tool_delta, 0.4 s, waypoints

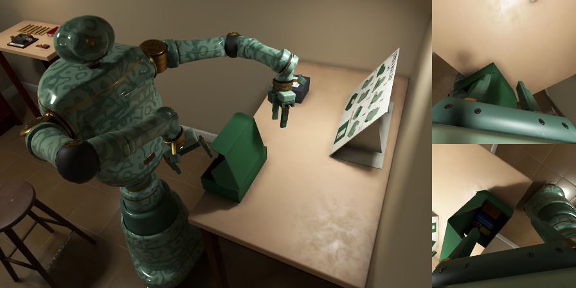R -170 788 735, 26 96 8, -92 27 -27, 110. L 135 785 902, -10 97 -23, 31 -19 -93, 56. Base. Camera 983, -8 69 71, 99 12 0

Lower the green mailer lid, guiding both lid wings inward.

R444501559505503445500 L501500499500501500500 B500500500
